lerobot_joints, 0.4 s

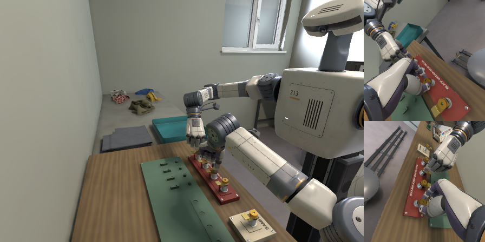R joints 55 68 -60 121 95 -62 -28, 430 -203 62, 0 -1 -100, 28 96 -1, 6, tips 14 32 124, 15 61 126, 7 44 69, -10 40 61, -21 39 55. L joints 62 19 -64 101 85 -78 -32, 430 -62 64, 0 1 -100, 27 96 1, 5, tips 16 -33 124, 16 -62 126, 7 -43 69, -10 -40 61, -21 -40 55. Torso joints 659. Base. Camera 740 439 457, -32 -88 -35, -94 34 0
{"right_j1.pos": 55.4, "right_j2.pos": 68.4, "right_j3.pos": -59.5, "right_j4.pos": 121.4, "right_j5.pos": 94.8, "right_j6.pos": -61.6, "right_j7.pos": -28.3, "right_grip.pos": 6, "right_thumb_x.pos": 14.5, "right_thumb_y.pos": 31.6, "right_thumb_z.pos": 123.9, "right_index_x.pos": 15.4, "right_index_y.pos": 60.8, "right_index_z.pos": 125.5, "right_middle_x.pos": 6.7, "right_middle_y.pos": 44.2, "right_middle_z.pos": 69.2, "right_ring_x.pos": -9.5, "right_ring_y.pos": 39.7, "right_ring_z.pos": 60.7, "right_little_x.pos": -20.6, "right_little_y.pos": 39.4, "right_little_z.pos": 55.1, "left_j1.pos": 61.8, "left_j2.pos": 18.9, "left_j3.pos": -64.2, "left_j4.pos": 101.5, "left_j5.pos": 85.3, "left_j6.pos": -78.2, "left_j7.pos": -32.4, "left_grip.pos": 5, "left_thumb_x.pos": 15.9, "left_thumb_y.pos": -33.3, "left_thumb_z.pos": 124.4, "left_index_x.pos": 15.9, "left_index_y.pos": -62.5, "left_index_z.pos": 125.6, "left_middle_x.pos": 6.7, "left_middle_y.pos": -43.3, "left_middle_z.pos": 69.4, "left_ring_x.pos": -9.7, "left_ring_y.pos": -40.3, "left_ring_z.pos": 61.3, "left_little_x.pos": -20.6, "left_little_y.pos": -39.5, "left_little_z.pos": 55.0, "t1.pos": 658.7, "forward.pos": 0.0, "left.pos": 0.0, "turn_left.pos": 0.0}

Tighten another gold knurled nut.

{"right_j1.pos": 50.5, "right_j2.pos": 71.1, "right_j3.pos": -57.6, "right_j4.pos": 134.1, "right_j5.pos": 62.9, "right_j6.pos": -60.3, "right_j7.pos": 24.6, "right_grip.pos": 0, "right_thumb_x.pos": 15.9, "right_thumb_y.pos": 40.0, "right_thumb_z.pos": 121.7, "right_index_x.pos": 17.2, "right_index_y.pos": 51.9, "right_index_z.pos": 122.2, "right_middle_x.pos": 6.7, "right_middle_y.pos": 44.3, "right_middle_z.pos": 65.7, "right_ring_x.pos": -9.5, "right_ring_y.pos": 40.6, "right_ring_z.pos": 57.3, "right_little_x.pos": -20.8, "right_little_y.pos": 39.9, "right_little_z.pos": 52.7, "left_j1.pos": 66.1, "left_j2.pos": 10.3, "left_j3.pos": -66.0, "left_j4.pos": 86.0, "left_j5.pos": 99.5, "left_j6.pos": -94.3, "left_j7.pos": -68.9, "left_grip.pos": 0, "left_thumb_x.pos": 15.5, "left_thumb_y.pos": -41.0, "left_thumb_z.pos": 121.9, "left_index_x.pos": 17.1, "left_index_y.pos": -54.2, "left_index_z.pos": 123.4, "left_middle_x.pos": 6.7, "left_middle_y.pos": -43.3, "left_middle_z.pos": 65.0, "left_ring_x.pos": -9.7, "left_ring_y.pos": -40.3, "left_ring_z.pos": 58.3, "left_little_x.pos": -20.6, "left_little_y.pos": -39.7, "left_little_z.pos": 52.6, "t1.pos": 659.4, "forward.pos": 0.0, "left.pos": 0.0, "turn_left.pos": 0.0}
